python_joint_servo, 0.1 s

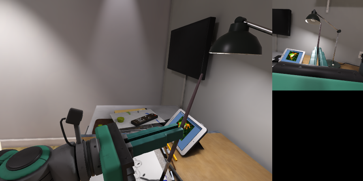R joints -2 39 -43 65 -58 25 -93, 773 525 196, 41 90 13, 91 -41 0, 7. Camera 907 259 366, -67 69 -27, 70 71 5
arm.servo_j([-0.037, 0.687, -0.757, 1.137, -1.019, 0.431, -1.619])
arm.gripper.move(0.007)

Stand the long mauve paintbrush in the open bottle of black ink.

arm.servo_j([-0.032, 0.688, -0.773, 1.120, -1.032, 0.433, -1.609])
arm.gripper.move(0.000)
